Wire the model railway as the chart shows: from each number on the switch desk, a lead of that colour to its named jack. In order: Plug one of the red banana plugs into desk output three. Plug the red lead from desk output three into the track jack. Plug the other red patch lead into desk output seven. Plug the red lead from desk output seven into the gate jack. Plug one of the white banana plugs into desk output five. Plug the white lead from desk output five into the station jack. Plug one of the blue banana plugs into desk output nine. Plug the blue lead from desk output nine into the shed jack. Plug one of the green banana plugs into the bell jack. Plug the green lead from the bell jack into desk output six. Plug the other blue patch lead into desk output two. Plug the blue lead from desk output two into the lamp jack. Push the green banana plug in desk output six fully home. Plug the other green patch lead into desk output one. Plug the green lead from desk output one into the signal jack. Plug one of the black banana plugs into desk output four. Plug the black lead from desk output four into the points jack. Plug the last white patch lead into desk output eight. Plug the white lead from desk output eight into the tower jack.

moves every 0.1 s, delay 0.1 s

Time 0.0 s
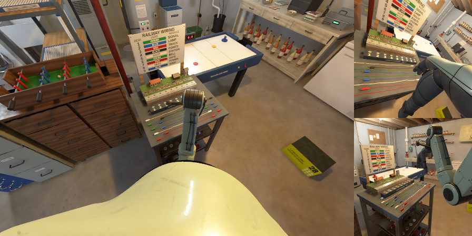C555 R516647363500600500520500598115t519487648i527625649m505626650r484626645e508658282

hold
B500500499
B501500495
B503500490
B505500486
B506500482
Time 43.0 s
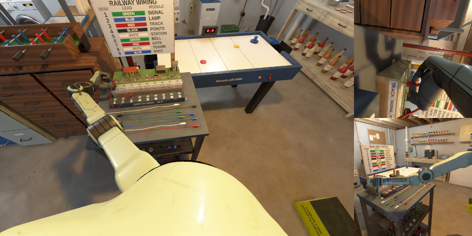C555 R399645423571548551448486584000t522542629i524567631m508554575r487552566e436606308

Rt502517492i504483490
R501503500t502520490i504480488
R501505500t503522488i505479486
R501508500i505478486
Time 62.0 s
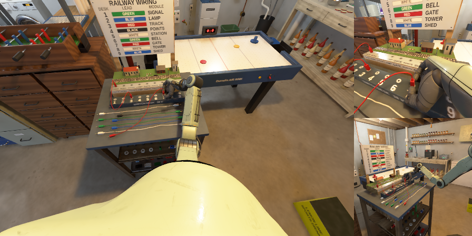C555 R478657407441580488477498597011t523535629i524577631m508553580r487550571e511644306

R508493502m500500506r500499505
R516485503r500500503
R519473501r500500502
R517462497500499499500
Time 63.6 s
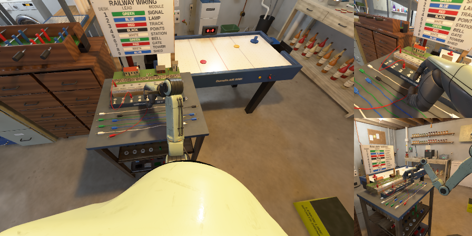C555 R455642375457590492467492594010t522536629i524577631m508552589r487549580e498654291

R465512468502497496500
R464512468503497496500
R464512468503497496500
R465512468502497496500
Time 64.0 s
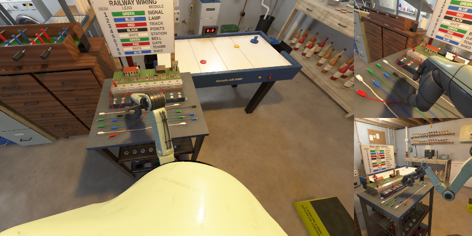C555 R441647362462593494463490592010t522536629i524577631m508552589r487549580e492659279

R465512468501498497500
R466514469
R472517474
R480518481
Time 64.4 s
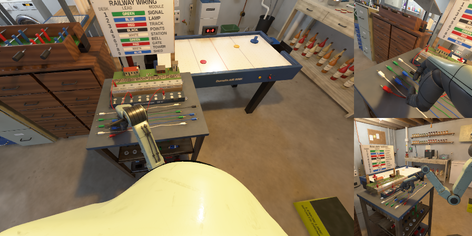C555 R423653346468595496459490591010t522536629i524577631m508552589r487549580e488662268

R490511490
R497503497
R500500500
hold
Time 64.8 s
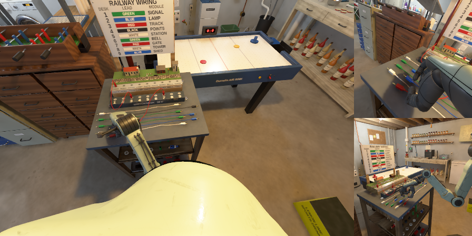C555 R418658341468595496459490591010t522536629i524577631m508552589r487549580e489664263

R499501499501500500500t500501500i500499500
R491506495501502500500t500502499i500498499
R483511492500503500500t500501500i500499500
R484516493500504500500t500501499i500498499
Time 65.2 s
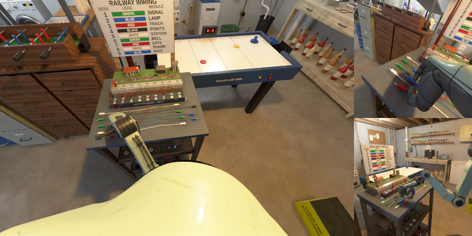C555 R415660339468595497461489591009t522537628i524576630m508552589r487549580e489664261

R490518495500504500500t499500500i500500501
R496515497500503500500
R499510498500502500500t500499500
R501506494
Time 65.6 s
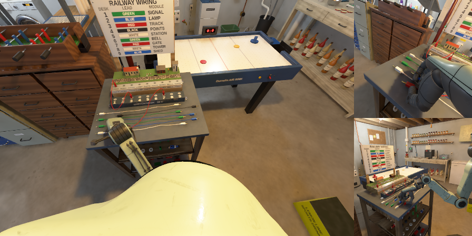C555 R411666337468595498465490593008t522537628i524576631m508552589r487549580e489665257

R503502490i500500499
R505500488
R505499488
R503500492
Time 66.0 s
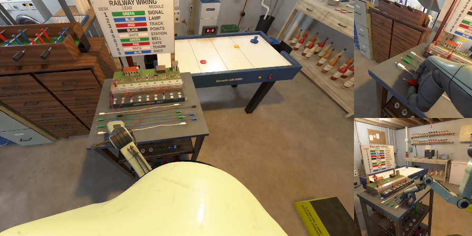C555 R412668333468595499466490594009t522536628i524576630m508552589r487549580e492666254

R501500496499501501500
R500501500495502505500
R500503502491503509500
R500504504490503511500
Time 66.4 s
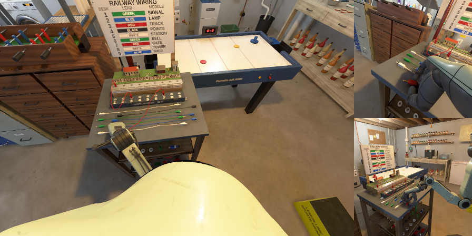C555 R413668331465593496468492594009t522536628i524576630m508552589r487549580e494666252

R500504503491503510500
R500503502494502506500t500500501
hold
hold
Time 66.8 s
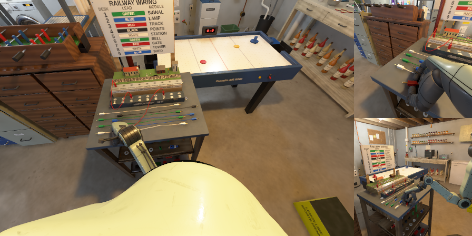C555 R412668332452586486472500596009t523536628i524576630m508552589r487549580e495666253

Rt499501500i500499500
Rt499504500i500496500
Ri500496500
Ri501495500
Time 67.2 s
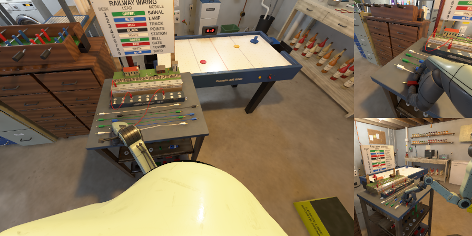C555 R412668332452587486473500596006t523538628i524574630m508552589r487548580e495666253

Rt500502500i501495500
Ri501495500
Rt500503500i500498500
Rt500506497i501493496m500500499r500500499
